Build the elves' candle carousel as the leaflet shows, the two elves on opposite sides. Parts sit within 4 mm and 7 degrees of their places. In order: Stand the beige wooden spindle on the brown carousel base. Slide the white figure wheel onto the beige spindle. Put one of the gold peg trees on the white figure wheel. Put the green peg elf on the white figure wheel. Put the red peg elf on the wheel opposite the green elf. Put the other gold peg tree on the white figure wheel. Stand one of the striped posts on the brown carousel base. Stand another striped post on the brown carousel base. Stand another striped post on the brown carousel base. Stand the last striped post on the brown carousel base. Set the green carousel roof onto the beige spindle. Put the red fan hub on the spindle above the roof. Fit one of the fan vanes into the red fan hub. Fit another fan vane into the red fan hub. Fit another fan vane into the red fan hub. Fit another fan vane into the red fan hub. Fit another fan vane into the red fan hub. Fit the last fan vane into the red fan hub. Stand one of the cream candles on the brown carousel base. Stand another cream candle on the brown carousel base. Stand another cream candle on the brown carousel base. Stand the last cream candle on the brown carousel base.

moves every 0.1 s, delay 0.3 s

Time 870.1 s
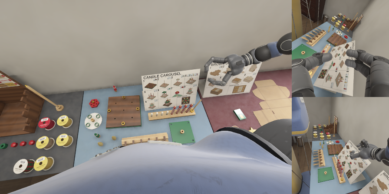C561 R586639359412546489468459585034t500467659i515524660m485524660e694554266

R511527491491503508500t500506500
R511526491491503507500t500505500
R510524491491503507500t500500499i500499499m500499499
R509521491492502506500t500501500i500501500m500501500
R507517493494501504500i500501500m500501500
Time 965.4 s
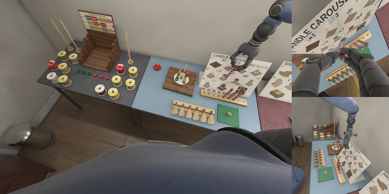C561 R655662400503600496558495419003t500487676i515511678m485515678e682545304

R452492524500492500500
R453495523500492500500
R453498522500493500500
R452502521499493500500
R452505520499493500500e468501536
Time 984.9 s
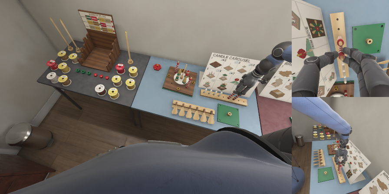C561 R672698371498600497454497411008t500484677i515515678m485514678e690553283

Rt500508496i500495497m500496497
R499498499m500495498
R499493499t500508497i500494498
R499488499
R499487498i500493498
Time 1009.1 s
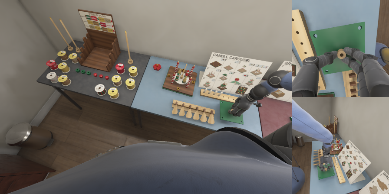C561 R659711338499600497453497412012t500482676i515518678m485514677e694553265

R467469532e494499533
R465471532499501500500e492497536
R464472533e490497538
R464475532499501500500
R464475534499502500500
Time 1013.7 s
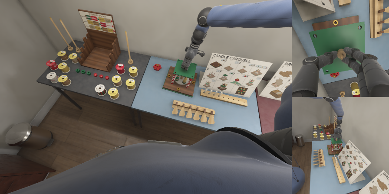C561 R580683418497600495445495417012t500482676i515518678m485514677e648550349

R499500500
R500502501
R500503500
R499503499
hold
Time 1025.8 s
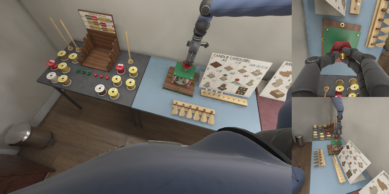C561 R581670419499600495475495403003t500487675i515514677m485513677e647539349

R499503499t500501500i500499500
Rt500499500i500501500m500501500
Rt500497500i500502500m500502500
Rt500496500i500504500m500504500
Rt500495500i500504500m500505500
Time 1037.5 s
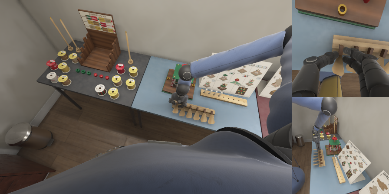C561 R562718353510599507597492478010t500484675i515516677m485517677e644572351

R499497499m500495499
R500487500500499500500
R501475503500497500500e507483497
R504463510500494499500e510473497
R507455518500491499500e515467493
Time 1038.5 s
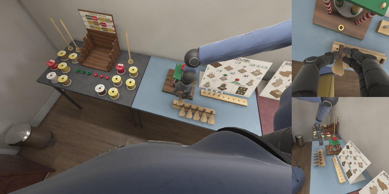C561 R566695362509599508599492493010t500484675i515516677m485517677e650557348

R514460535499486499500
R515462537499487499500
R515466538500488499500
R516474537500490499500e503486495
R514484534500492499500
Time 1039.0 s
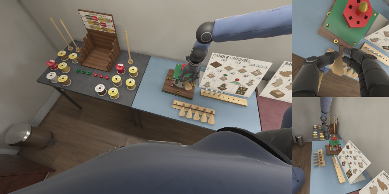C561 R573675379507599509598491517010t500484675i515516677m485517677e657542340

R509500524501494499500
R504512511501496499500
R501511503
hold
hold
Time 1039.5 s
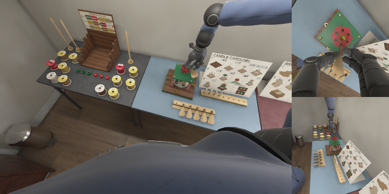C561 R581666398507599509593490535010t500484675i515516677m485517677e659536338

hold
R499500498500500499500
R499502498499500498500
R499502498499500498500
hold
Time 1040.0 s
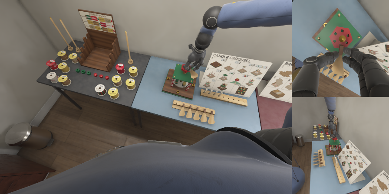C561 R581668399507599510593490536010t500484675i515516677m485517677e658537339

hold
hold
R499501499
R499504499
R499503499
hold
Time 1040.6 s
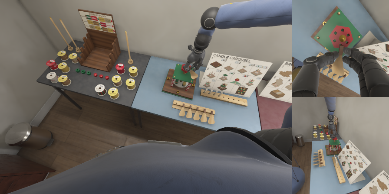C561 R581669398509599509593488536010t500484675i515516677m485517677e657537341

hold
hold
R499501499
R499504499
R499506499
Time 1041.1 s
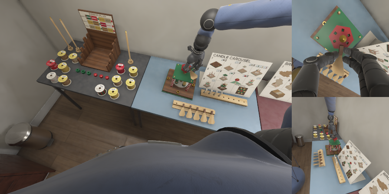C561 R581671398509599509593488536010t500484675i515516677m485517677e656538341

R499506499t500504499m500496499
Rt500501500i500499500m500499500
Rt500499500i500501500m500501500
Rt500498500i500503500m500502500
Rt500497500i500504500m500503500
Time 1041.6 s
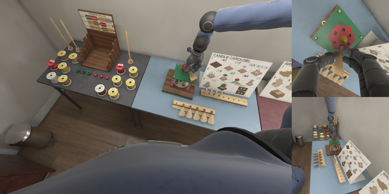C561 R582673399509599509593488536010t500484675i515516677m485517678e656540342

hold
Rt500497500m500502500
Rt500497500i500502500m500502500
Rt500497501i500502501
Rt500497501
hold
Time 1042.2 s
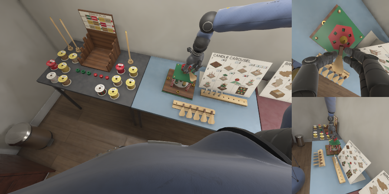C561 R581674399509599509593488536018t500480676i515520677m485521678e656540342

hold
R499490498
R498482497
R497481487500502500500
R496486475500504500500t500497500i500503500m500503500e507494492
R494495462500507500500
R493505454500509501500t500497500m500503500
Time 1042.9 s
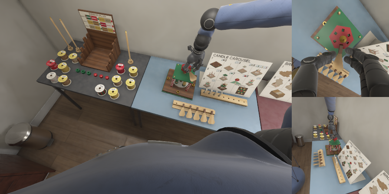C561 R581669398509599509593488536023t500477677i515522678m485522678e657538341

R493514451500510501500
R494519452500512501500e506513494
R494524455500513501500
R493529458501513502500
R494534463501513502500
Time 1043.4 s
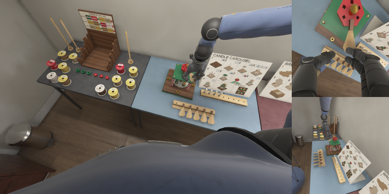C561 R578671376509599509597489521029t500473677i515525678m485525678e661540336

R495539466500513501500e499525502
R496541473501513501500e497524503
R497544478501512501500
R497546483501510502500
R498546487501509502500
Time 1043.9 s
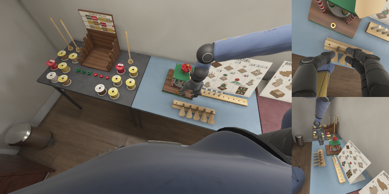C561 R575690356509599508600491496029t500473677i515525678m485525678e661550337

R500536492501507501500e501528494
R500525496e503525491
R499512498500501501500e504515491
Re505506492
hold
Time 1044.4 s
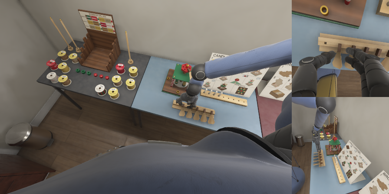C561 R575713349509599507597493479029t500473677i515525678m485525678e658567338

hold
R498505499501501499500
R498512499t500504500i500496500m500496500
R498514499501500499500t500502499i500498499m500498499
R499512500t500505499i500495499m500496499
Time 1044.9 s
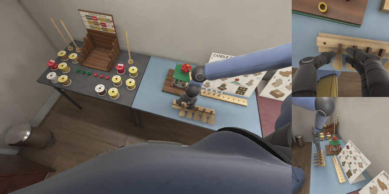C561 R575716349508599507597493478029t500473677i515525678m485525678e659571337

R499507499t500501500i500499500m500499500
Rt500503500i500497500m500498500
Rt500505498i500496499m500497499
Rt500504498m500497499
Rt500505498i500495499m500496499
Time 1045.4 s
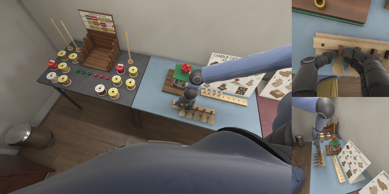C561 R575722349510599508597492478022t500477676i515522677m485522677e656575338

hold
R499499499t500503500m500497500
Rt500503500i500498500
Ri500498500m500497500
Rt500503499i500497499
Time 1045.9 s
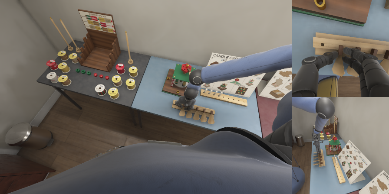C561 R574722349510599508597492478012t500482674i515517676m485518676e656575338

Rt500503499m500496499
Rt500504499i500497500
hold
R499498499
R499494499t500504499m500496499
R499490499i500497499
R499488499t500505499
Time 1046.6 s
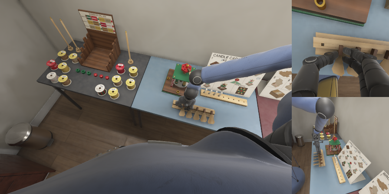C561 R574722349510599508597493478010t500483675i515516677m485517677e657575338

R499488499i500496499m500496499
R499492499
R499496499t500505498m500495499
hold
hold
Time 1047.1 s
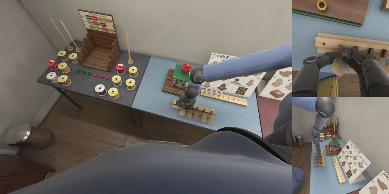C561 R574718349509599508597493478010t500484675i515516677m485517677e658573337

R499490500501507501500
R499481501502515502500e505490495
R498473503502523503500
R498470506502530503500
R498470508503533504500
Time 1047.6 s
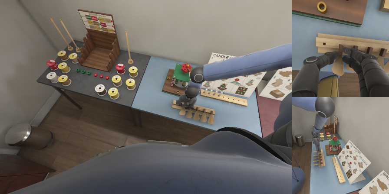C561 R574716349509599508596493474010t500484675i515516677m485517678e658572337

R499473509503534504500
R499475508503534504500e506488494
R498476509503534504500
R499478509502533504500
R500478510502534504500
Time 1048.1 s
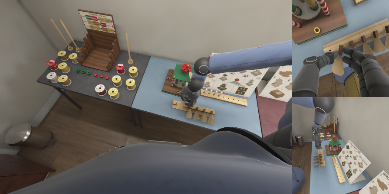C561 R574701353507599509569502427010t500484675i515516677m485517678e663565333

R500480509502534504500e506491494
R500481509502533504500e506491494
R499481510502533505500e506492492
R500481510502534505500
R501482509501534505500
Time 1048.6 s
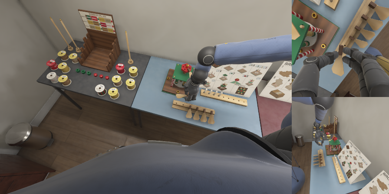C561 R574691358506599510517509402010t500484675i515516677m485517678e665560331

R501483510501534504500
R502483510501534504500
R502483511502534505500e507492491
R502484511501533505500
R502484511501533505500
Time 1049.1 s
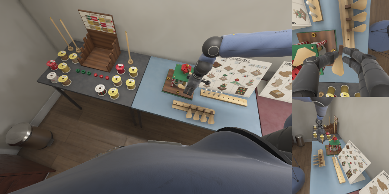C561 R575681364503599510449510415010t500484675i515516677m485517678e668557328

R503485512501534505500
R504485512501533505500
R504485513500534505500e506494493
R504486513500534505500e505494494
R505487513500534505500e505497493
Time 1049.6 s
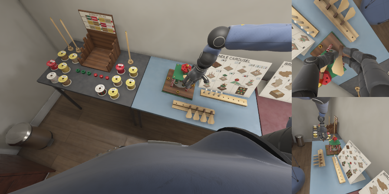C561 R577673371500599511407505463010t500484675i515516677m485517678e671554324

R506487514500534505500e506499492
R507488515500533505500e505498493
R507490516500533505500e505497494
R508492517499533505500
R508492518499534505500
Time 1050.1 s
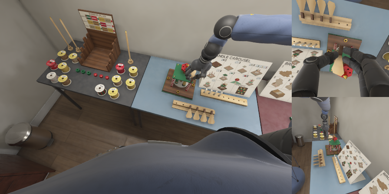C561 R579666378498599512402496520010t500484675i515516677m485517678e673551322

R508495519500533505500
R509497520500534506500
R509500522499534506500e501501499
R508501524499534506500
R506504526499533505500
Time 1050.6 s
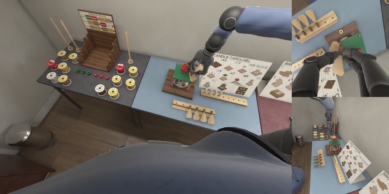C561 R584662389496599513439488578010t500484675i515516677m485517678e673550320

R506509525499532505500
R503511522499526504500
R501511514500518503500
R500506506501509502500
hold
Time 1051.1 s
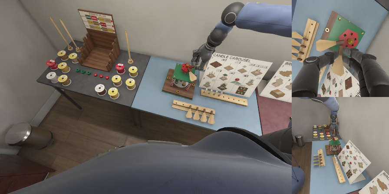C561 R589664402494599513493487599010t500484675i515516677m485517678e672552323

R499498498500500500500
hold
hold
R499501499502500499500t500506498m500495498
R499502498503499499500e500499499
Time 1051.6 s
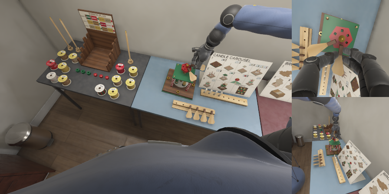C561 R590668407493599514516488598010t500484675i515516677m485517678e671554324

R499501498502499499500
hold
hold
hold
R499501499
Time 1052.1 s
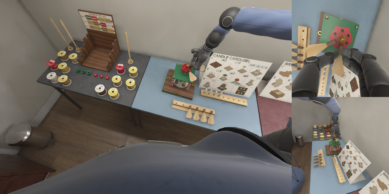C561 R590669407494599516515485598010t500484675i515516677m485516677e671554324

R500503498
R500502498
hold
hold
hold
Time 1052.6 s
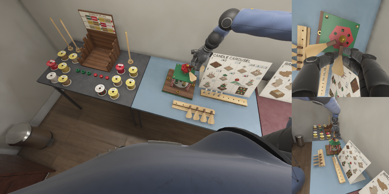C561 R590671407494599516515485598010t500484676i515516677m485516677e671555324

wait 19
R499499499
R499502499
R499504499
R498505499
R498505499t500505498i500497499m500496499
R499503499t500502500i500499500m500499500
